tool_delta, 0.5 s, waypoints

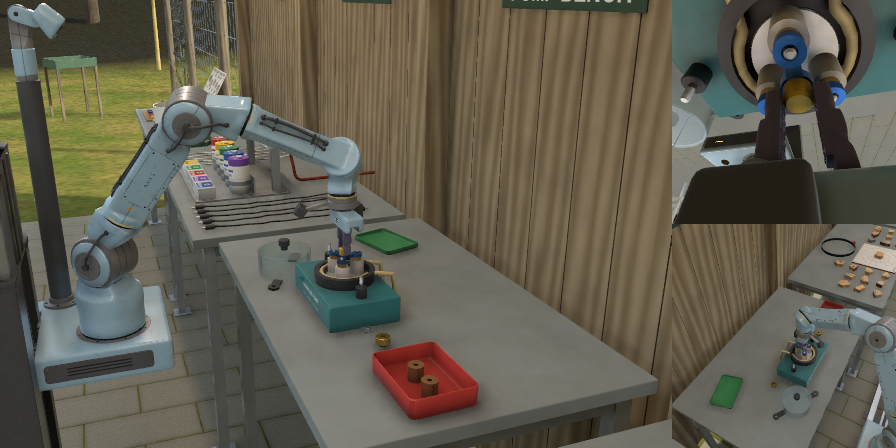R 7 536 1431, 0 100 0, 32 0 -95, 21. Base. Camera 671, 0 32 95, 100 1 0

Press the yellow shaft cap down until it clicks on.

R500499498500500500515 B500500500
